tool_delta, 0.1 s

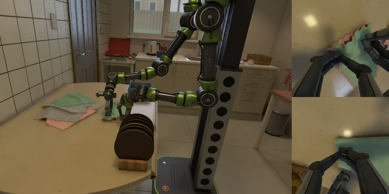R -206 522 1013, 0 94 -34, 3 34 94, 0, tips 0 -4 143, 12 4 146, -12 5 146. L -119 529 1013, -29 94 19, -77 -34 53, 0, tips 0 3 143, 12 -5 146, -12 -5 146. Base. Camera 1342, 2 36 93, 100 -6 0

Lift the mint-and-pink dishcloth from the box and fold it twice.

R501501513500500500500t500500501i500500500m500500500 L500500506500500500501t500501501i500499500m500499500 B500500500
